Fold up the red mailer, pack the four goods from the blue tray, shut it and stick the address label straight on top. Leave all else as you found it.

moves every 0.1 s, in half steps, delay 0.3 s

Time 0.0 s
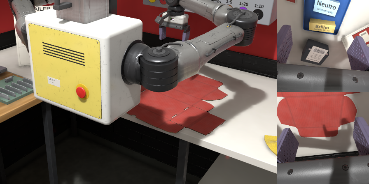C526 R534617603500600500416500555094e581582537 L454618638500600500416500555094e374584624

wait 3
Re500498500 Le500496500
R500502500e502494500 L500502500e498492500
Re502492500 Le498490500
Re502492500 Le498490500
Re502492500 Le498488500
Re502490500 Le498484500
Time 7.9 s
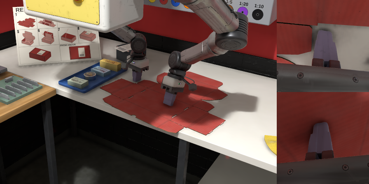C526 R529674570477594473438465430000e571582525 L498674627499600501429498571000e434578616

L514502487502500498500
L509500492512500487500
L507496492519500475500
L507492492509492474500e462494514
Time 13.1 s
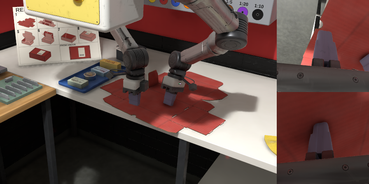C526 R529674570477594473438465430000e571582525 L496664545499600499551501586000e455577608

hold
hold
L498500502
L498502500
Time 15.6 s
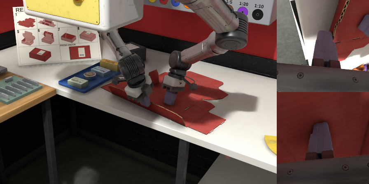C526 R530674571477594475438466429000e571581525 L507661549531592525561461569000e453586601

L525540531509500494500
L515542521505500495500
L509538512503500497500
L502530508
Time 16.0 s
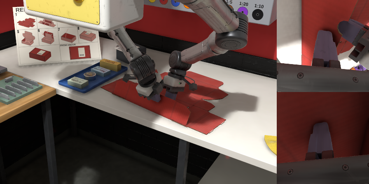C526 R530674571477594475438466429000e571582525 L518664560534586538557449565000e458585599

L498522502498500502500
L485500489491500508500
L471476471486500513500e499486516
L460464455479500517500e498482521
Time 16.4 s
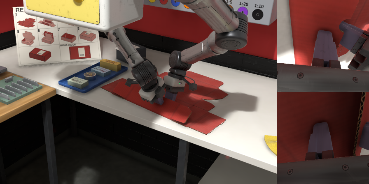C526 R530674571477594475438466429000e571581525 L520667562536584540556446563000e458586597

L457462450476500520500
L462464455474500520500
L467462462473502518500
L476456474473502518500
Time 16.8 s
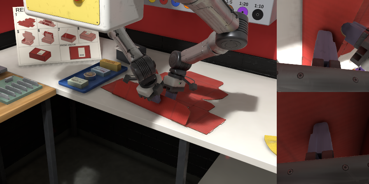C526 R530674571477594475438466429000e571582525 L515663557530590533559455567000e458584600

L485452485476500520500
L494468493484500514500
L497490497
hold
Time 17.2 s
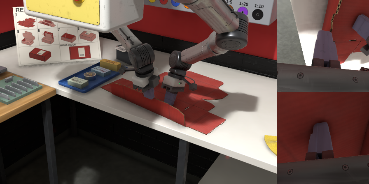C526 R530674571477594475438466429000e571582525 L509654550518597515564477573000e455581605

hold
hold
L498500498
L497500497
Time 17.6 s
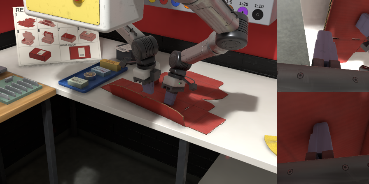C526 R530674571477594475438466429000e571582525 L508650549512599509566486574000e455579607

hold
L497500497
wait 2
R494472491498500500540e518478500 L472500522496468501540e467502517
R494428491500502500540e540454498 L447498548492438502540
R499408494502510498540 L436496563491426504540
R510418488501522494540 L442496562493424504540
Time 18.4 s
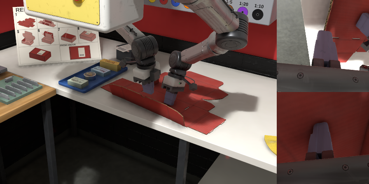C526 R530674571477594474438466429000e571582525 L508650549512599509564486576000e455579607

R516444470503542487540 L441498558492424502540
R522468459504560481532 L439498558492424502500
R525482454506570478500 L439496560491426504500e405500516
R527484453506572478500 L443496557490426502500e409496513
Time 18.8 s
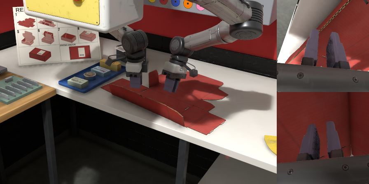C526 R530657568478595478429469437020e580572522 L495649562505600507515492599022e438581613

R528484451506572478500 L448498552494426499500e413498506
R526484451506570478500 L452502543496426499500e420504497
R523486452506572480500 L465504528497424497500e434510488
R519490455507572484500 L475506518499424494500e445516483
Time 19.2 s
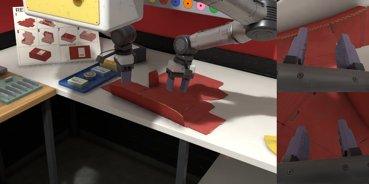C526 R536652558486599492403485479048e589568510 L482648574501600502461499592048e418582617

R511494455506574489500 L480506510500426492500e451518480
R503498458505574493500 L482506510502426491500e454520477
R498502462505574497500 L480506510502424491500e456520475
R494504462508574500500 L480508510502424491500e457520472
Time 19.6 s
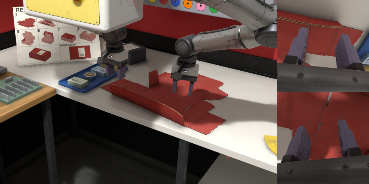C526 R540649548497600501405497530048e593569497 L475649580504600501418503557048e403583615

R492504461509574502500 L480506510502424489500e459518472
R492504461509574502500 L482506510502426489500
R492504463506574501500 L480506512502426491500
R492504463506574501500e488520453 L482506510500430492500
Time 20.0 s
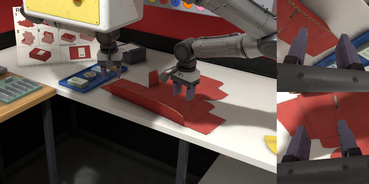C526 R539649540501600506434496575048e593573485 L471650582508599506400508505048e393588609

R492504463508574500500e486518456 L487504507501456494500
R494504462508576500500e486518454 L495502503502484498500
R494506462508576500500e484518454
R492504465508570500500e479522451
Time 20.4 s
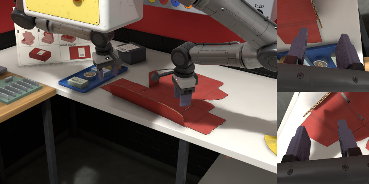C526 R538650532505599510483491598048e591578474 L467651584511599511412514455048e385592603

R495502477504544501500e482516465
hold
hold
hold
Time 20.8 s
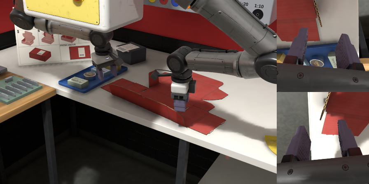C526 R536651524510599512534485593048e587582464 L467651585511599512413515453048e384592602

hold
hold
L502500500
L502500502
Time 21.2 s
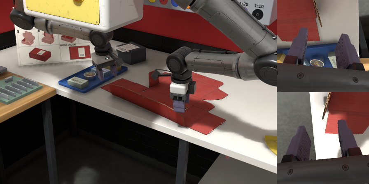C526 R536651524510599512536485592048e586582462 L467651585511599512413515453048e384592602

L502500502
hold
hold
R499510506512500489500e485518489 L503510497510500492500
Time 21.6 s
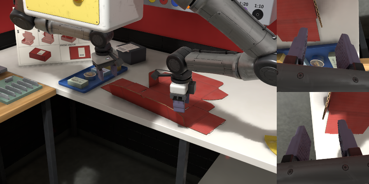C526 R536651524510599512536485592048e586582462 L467651585511599512413515453048e385592602

R501520514521500481500e469534478 L508524498519500484500
R501540516519500484500e460544474 L508544500519500484500
R508556519514500489500e456544475 L512556510514500487500
R514560519e456540477 L515560515
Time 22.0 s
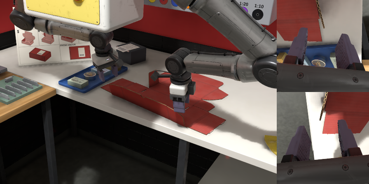C526 R536653525517597519534476591048e583586460 L468653585516597519414523455048e384593600

R514554516e459534480 L513554514
R508534509e473522487 L508534509
Re491508496
hold
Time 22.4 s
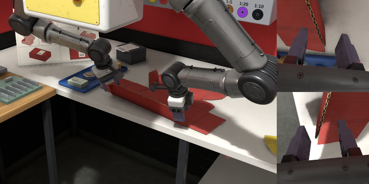C526 R538663529521595525533469589048e577593456 L470664587522595524415531456048e385596597

hold
R500500500500500500460 L500500500500500500460
R500500500500500500460 L500500500500500500460
R500500500500500500460 L500500500500500500460
hold
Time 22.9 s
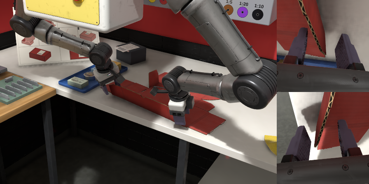C526 R539666529521595525533469589048e573595455 L471667587522595524415531456048e386598596

R500500500500500500460 L500500500500500500460
R500500500500500500465
hold
L500500500
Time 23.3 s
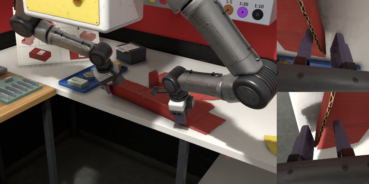C526 R539666529521594525533469589026e573595455 L471667587522595524415531456023e386598596

hold
hold
hold
R503502497 L496512499
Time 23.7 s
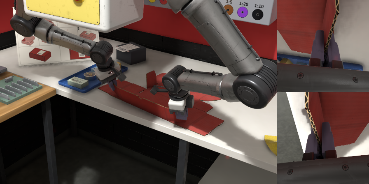C526 R539666530521594526533468589003e573595455 L473665588523594525417532455003e386597597

R504500501 L500510502
R506500507498500498500 L507506505
R508498510 L511504506
R507496513 L516504509
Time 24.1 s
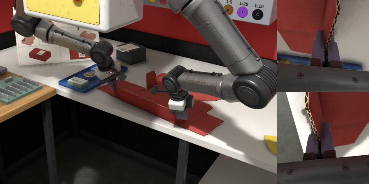C526 R539666530521594526533468589002e573595455 L473665588523594524417532455002e386598597

R505494513 L518502508
R500496510
L506500499
hold
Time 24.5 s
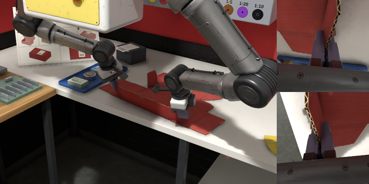C526 R541665532521594525533469589002e574595456 L475665590523594523416531457002e388598598

hold
R499496515494482493500 L516498499508518509500e527496513
R503492524489460488500 L527494502513538514500e542490524
R507490533486448484500 L537494502514548516500e551490526
R505490534486446484500 L539494500514550517500e553492526
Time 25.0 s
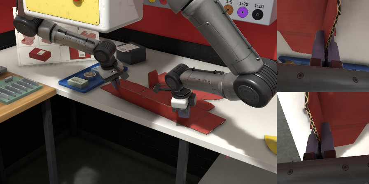C526 R541665533521594525533469589002e574595456 L476665590523594523415531457002e389597598

R501492535486442484500 L540494496516556519500e559490526
R499492535486438483500 L543494491516560519500e563488525
R494492538484432481500 L547496488518566519500e568486522
R491492537483428479500 L548498484519570521500e572484521
